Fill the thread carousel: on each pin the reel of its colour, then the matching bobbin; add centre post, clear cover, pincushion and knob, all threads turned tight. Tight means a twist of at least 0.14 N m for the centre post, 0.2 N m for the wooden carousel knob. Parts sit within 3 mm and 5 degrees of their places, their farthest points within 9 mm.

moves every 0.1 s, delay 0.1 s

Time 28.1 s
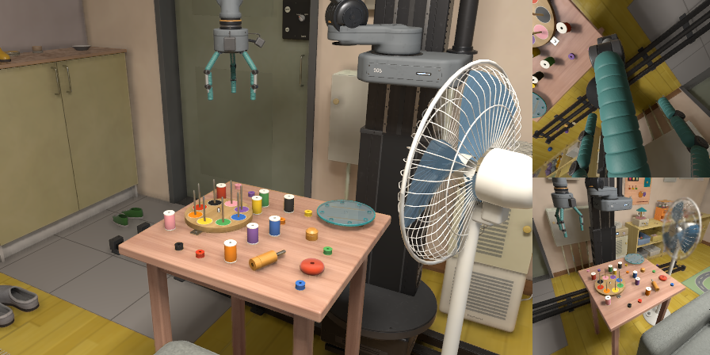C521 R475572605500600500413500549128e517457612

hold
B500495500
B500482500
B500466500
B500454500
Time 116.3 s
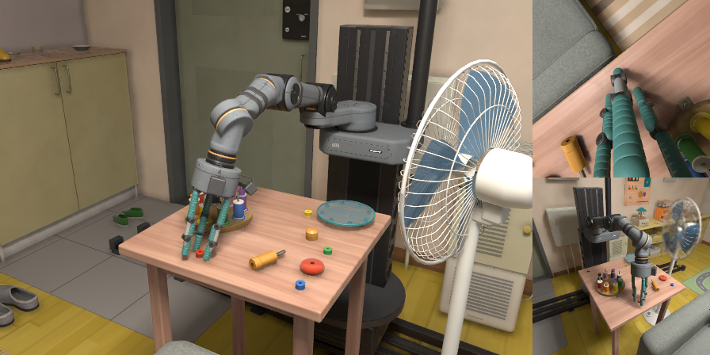C521 R461632482473594480411483542040e509557549

R500500500500500500480
hold
hold
hold
hold
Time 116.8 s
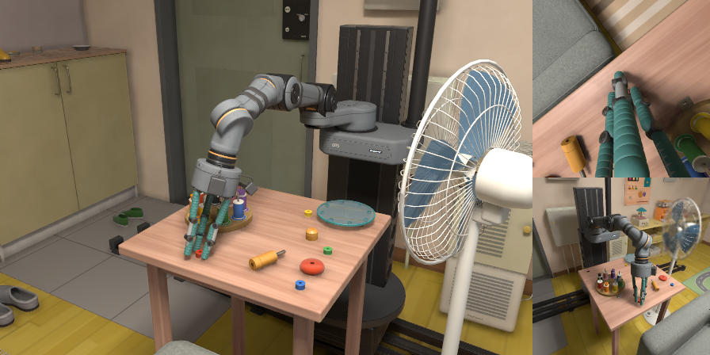C521 R462632482473594480411483542025e509557549

hold
R500500500500500500495
hold
R500494500
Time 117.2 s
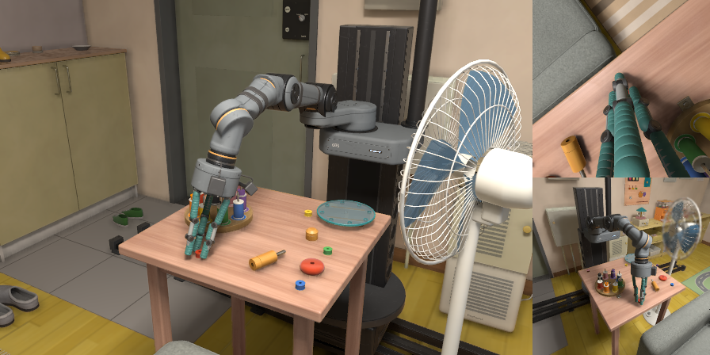C521 R461632482473594480411483542024e509557549

R500484501
R499472508500501500500
R498462519
R496460531500501500500
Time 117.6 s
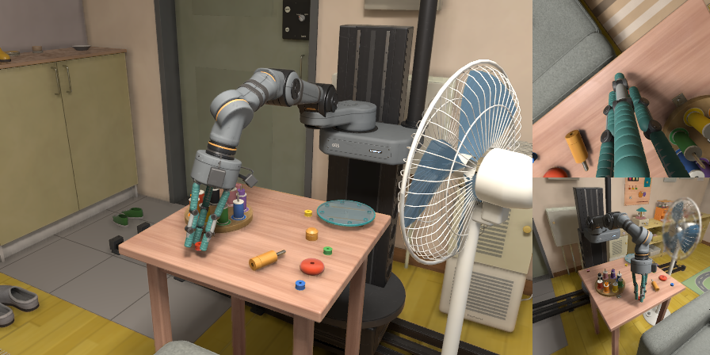C521 R461626483472594480411483542024e509553550

R495466541500502499500
R494475548501503499500
R494483553501503499500
R494489554501503499500e498477547
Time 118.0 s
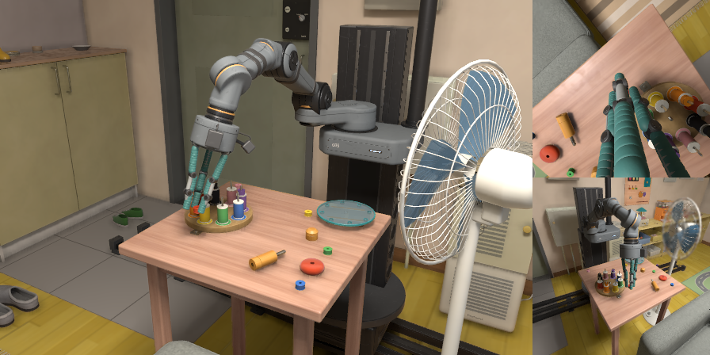C521 R459611500471594480412483545024e508537566

R494493555501503499500e499481547
R493497555501503499500
R493500554501503499500
R495503547
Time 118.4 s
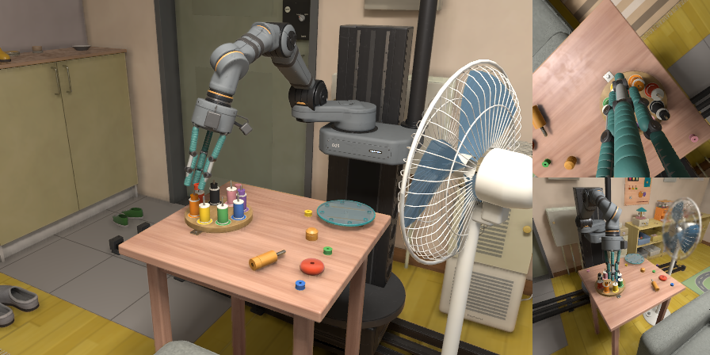C521 R456607523471594482414483549024e508528587

R496506535501502499500
R498506520
R499503508
R500500501500500500500
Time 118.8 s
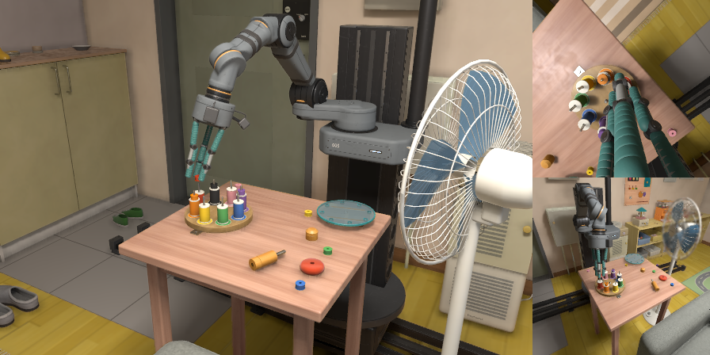C521 R454609539471594483416483551024e508523599

R500500500
hold
hold
R499503499
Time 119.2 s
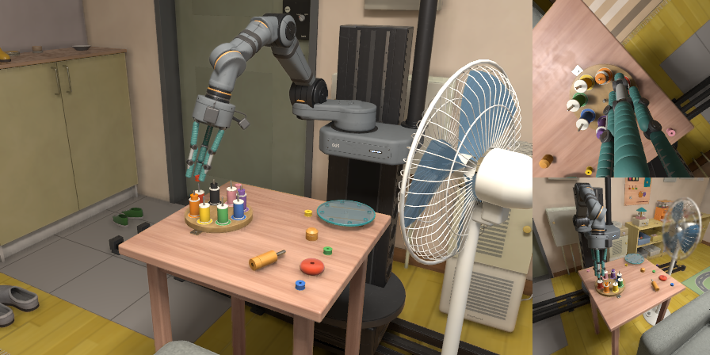C521 R454609540471594483416483551024e508523599

R498506499
R498509500
R500511501
R500514500
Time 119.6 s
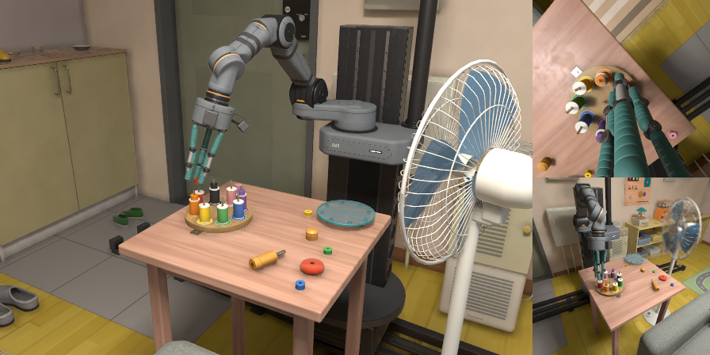C521 R454611540471594483416483551024e507524598

R500516500
R500511500
R500504500
hold
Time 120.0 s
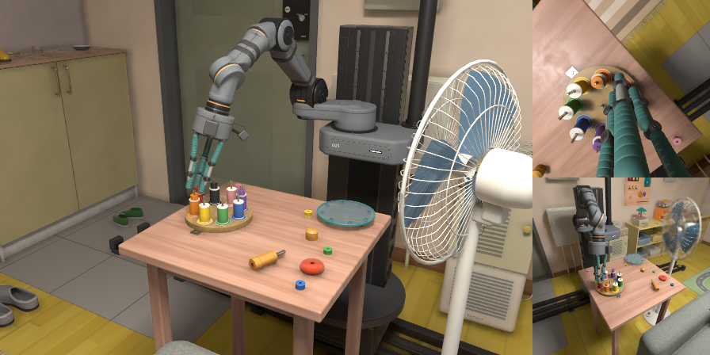C521 R454617540471594483416483551024e506526598

hold
R500500500500500500514
hold
hold
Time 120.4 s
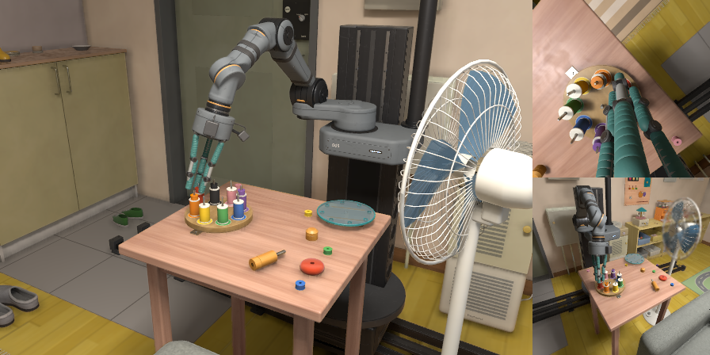C521 R454617540471594483416483551026e506526598

hold
hold
hold
R500498500
R501491502
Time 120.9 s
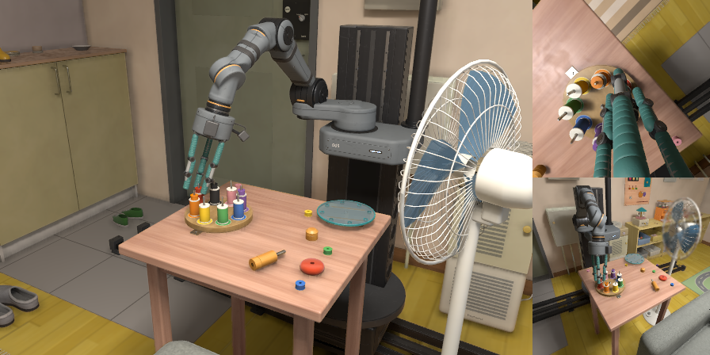C521 R454617540471594483416483551038e506526598

R503485505501500499500
R508483514502500497500
R513485524503500495500
R519492534504500494500
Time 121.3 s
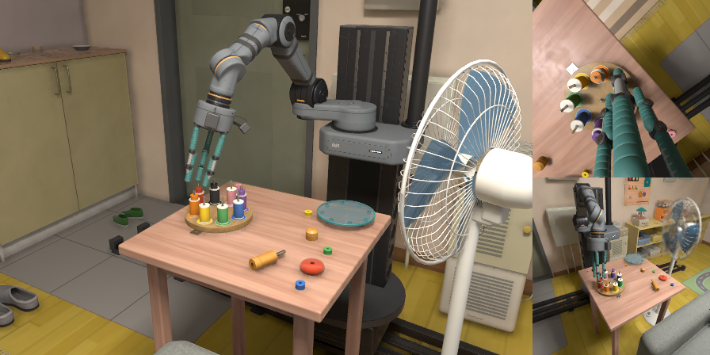C521 R456612542473595484415484551038e508523600

R523501541505500492500
R525509542505500491500
R524514542505500491500e504497522
R523518541506500491500
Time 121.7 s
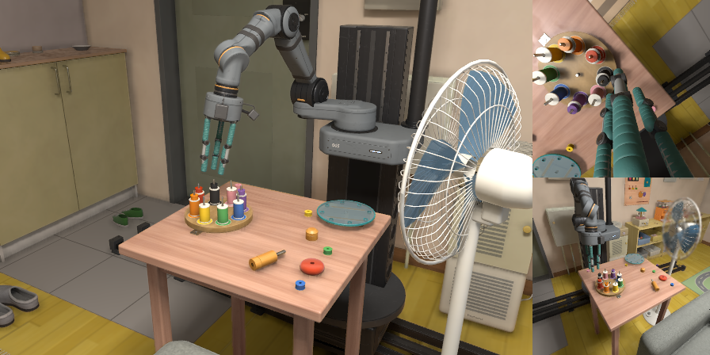C521 R465611559483598490414490550038e511517610

R523521540506500491500
R522524537505500492500
R520524534504500493500
R514521525503500495500
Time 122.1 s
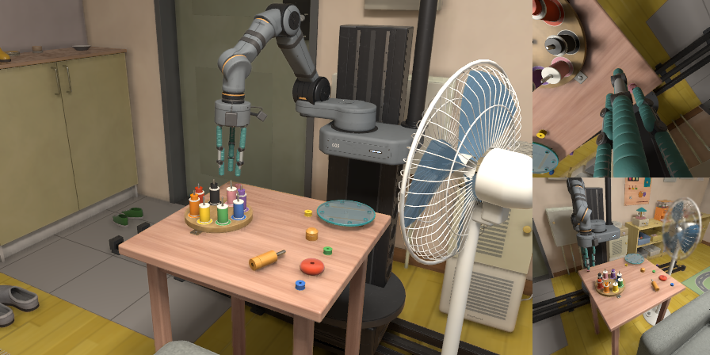C521 R475620576495600497413497549038e512517617

R508517514502500497500
R504510505
hold
R500500500
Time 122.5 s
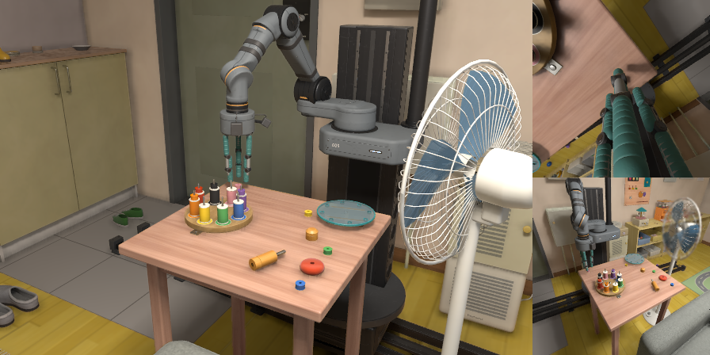C521 R479627584500600500413500549038e511518619

hold
hold
hold
R499507500
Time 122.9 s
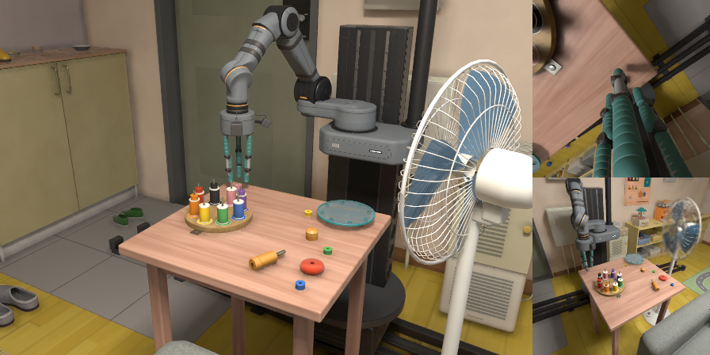C521 R479628584500600500413500549038e511518619

R498514500
R499515500
R500512500
R500507500
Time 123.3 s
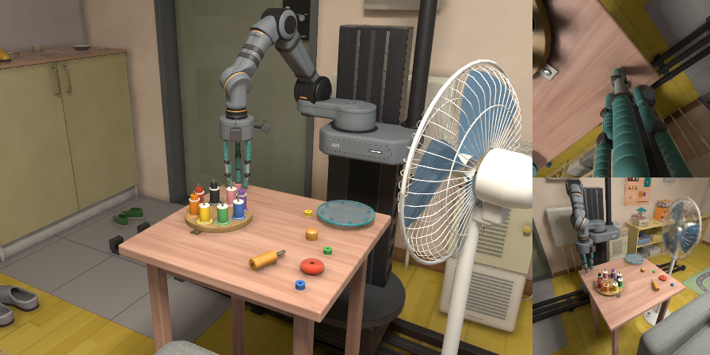C521 R479632584500600500413500549038e509520617

R500502500
hold
hold
R500500500500500500478
hold
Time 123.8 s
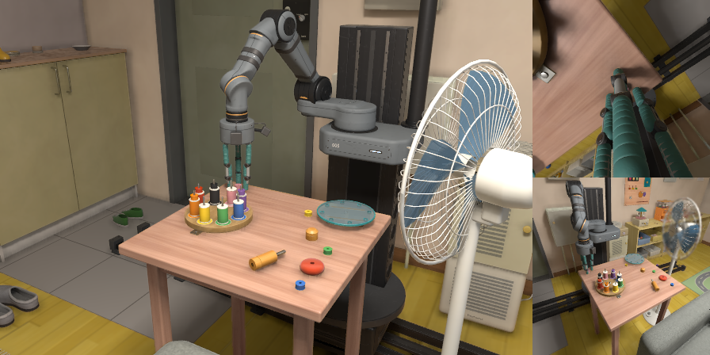C521 R479634584500600500413500549038e509521616

hold
hold
hold
hold
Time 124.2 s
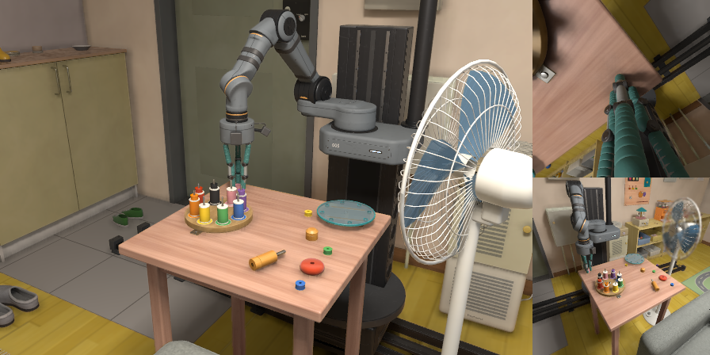C521 R479634584500600500413500549019e509521616

R500495499
R500487497500500500496
R499478490500499500500
R498471480500497499500
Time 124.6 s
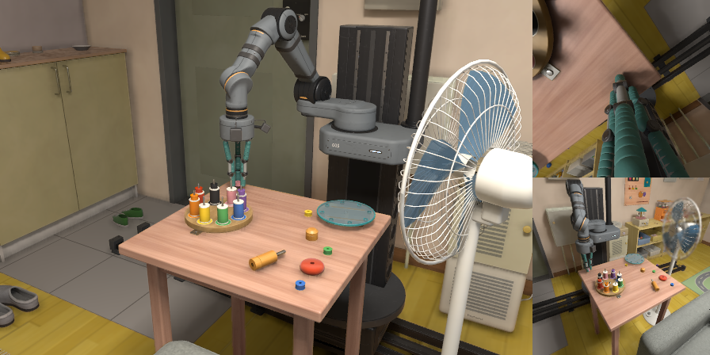C521 R479630583500600500413500549019e509520617

R498468470501496499500
R497470463501496500500
R497473459500496501500
R497477457500495500500
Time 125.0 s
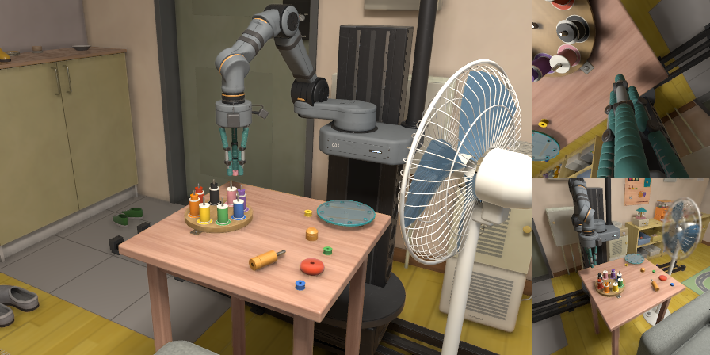C521 R478616569500600500410500544019e510518612

R497482457500495500500e495510471
R496487457500495500500
R497494465500496501500
R498503477500497501500
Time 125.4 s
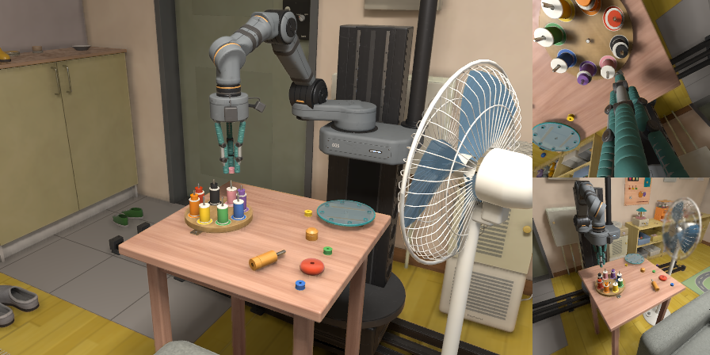C521 R476609551501600500407501537018e508521599

R499505488
hold
R500501500499500500500
hold
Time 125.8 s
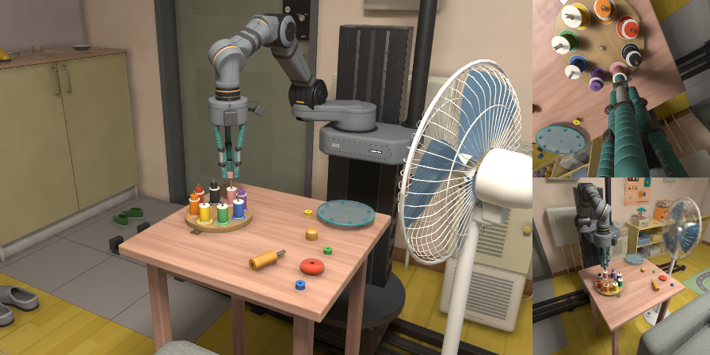C521 R476610546500600501407500535018e508523593

R500500500
R501501500
R502504500
R502507500
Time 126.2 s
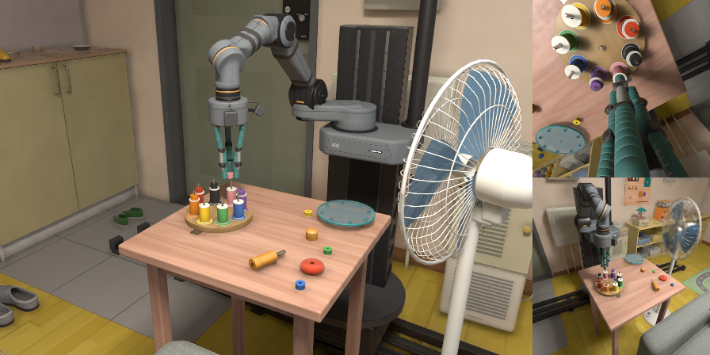C521 R476611546500600500406500535018e508523594

R501509500
R500513500
R500517500
R500515500
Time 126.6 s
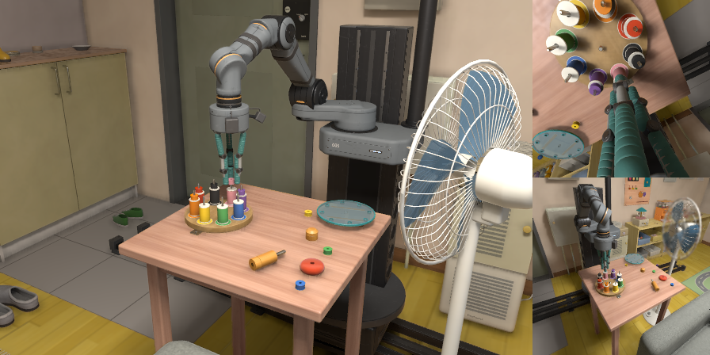C521 R477616546500600500406500535018e507524593

hold
R500501500
hold
hold
R500500500500500500519
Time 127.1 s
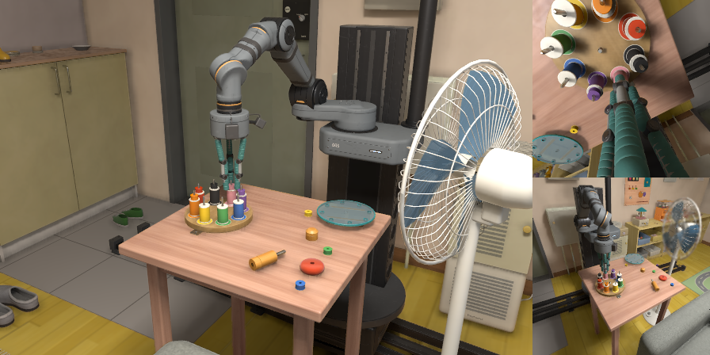C521 R477619546500600500406500535018e507526593

hold
hold
hold
hold
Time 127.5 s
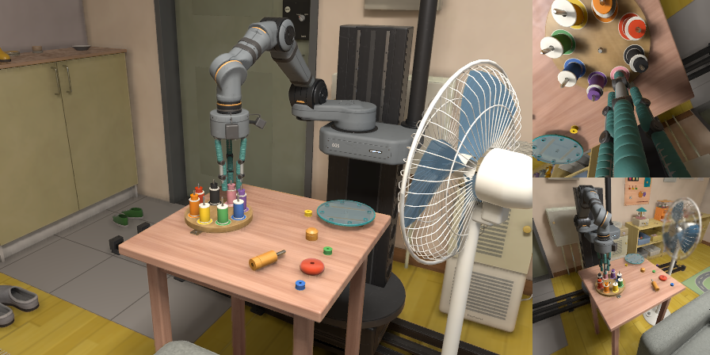C521 R477619546500600500406500535033e507526593

hold
R500494500
R501484500
R506479498500503500500
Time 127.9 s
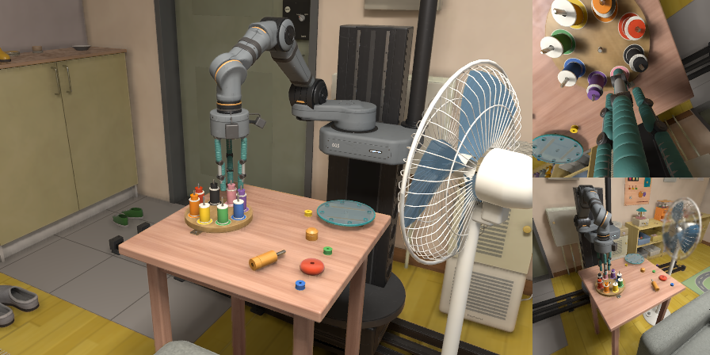C521 R477618546500600500406500535038e507525593

R516479497500508500500
R527485495500513500500
R535494493500516500500
R538503492501518499500
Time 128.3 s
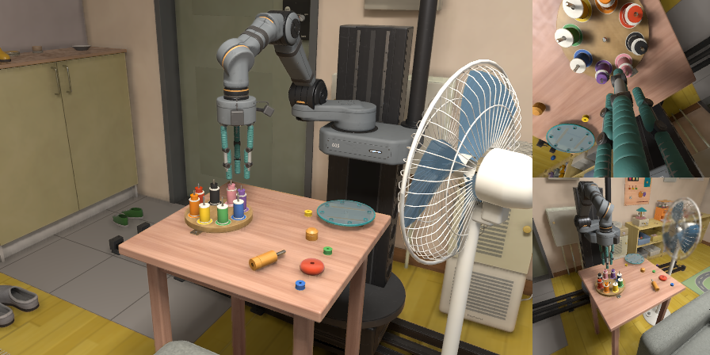C521 R483609545500600500411500546038e512521595

R537509492501518499500
R537512493500518500500e516502498
R538513493500519500500
R537514493500519499500
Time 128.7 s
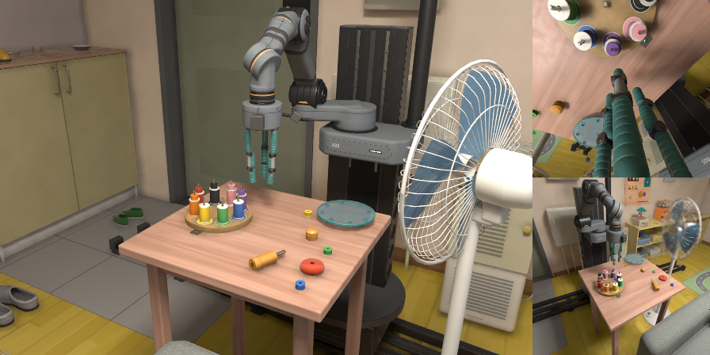C521 R500613541500600500427499568038e519520594

R537517492500518499500
R538519493500518499500
R538520493499519500500
R534520493499517500500
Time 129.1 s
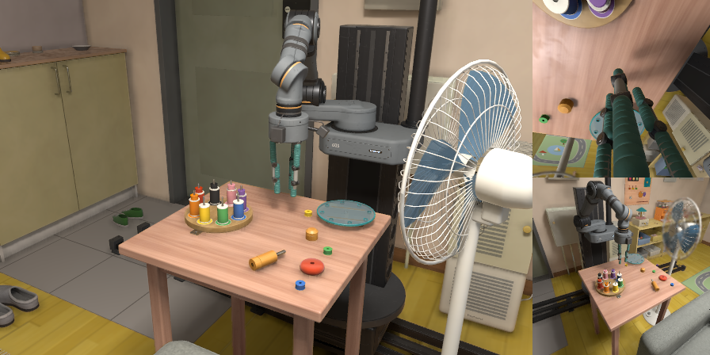C521 R516620538500600501449499586038e526521590

R526518495500512499500
R516512497500508499500
R507505499
hold
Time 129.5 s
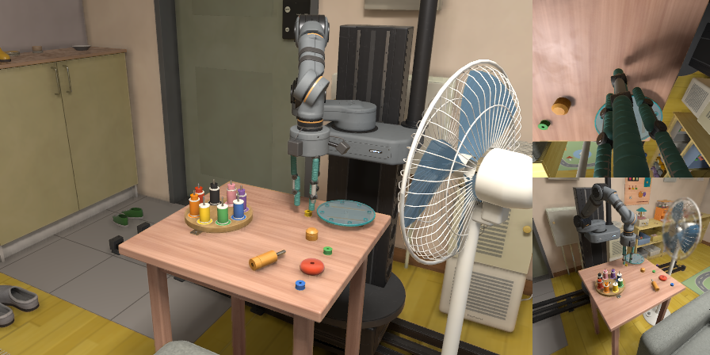C521 R528627536500600501466499594038e531524586

hold
hold
R499507500
R499513500
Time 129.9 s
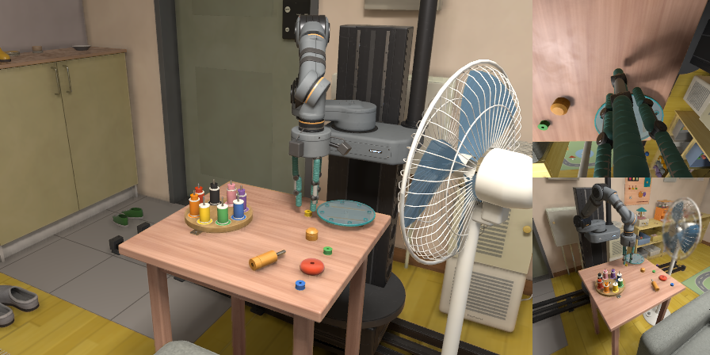C521 R528628536500600500467500594038e532524587

R499515500
R500512500
R500507500
R500502500
